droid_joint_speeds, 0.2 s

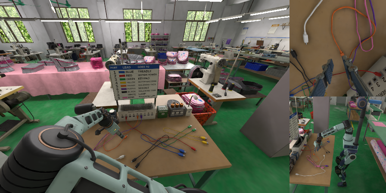R joints -79 54 -56 100 32 47 65, 478 257 99, 22 -26 -94, 76 65 0, 30. Torso joints 365. Base. Head -6 32. Camera 9 126 723, 84 -9 -53, -10 -99 0

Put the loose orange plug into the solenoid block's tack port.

[0.37, -0.03, 0.24, -0.12, -0.05, -0.28, -0.63, 0.78, 0.000, 0.000, 0.000, 0.00, 0.00, 0.00]
